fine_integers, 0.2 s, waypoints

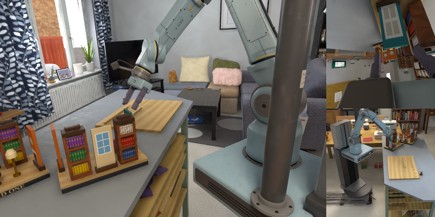R 411 313 181, 4 58 -81, -100 5 -1, 66. Camera -281 599 393, 80 -50 -32, -54 -84 -4
41104,31299,18080,-18133,18961,5688,6622

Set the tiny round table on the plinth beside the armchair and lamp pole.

43803,29827,19564,-17435,19485,5264,3486
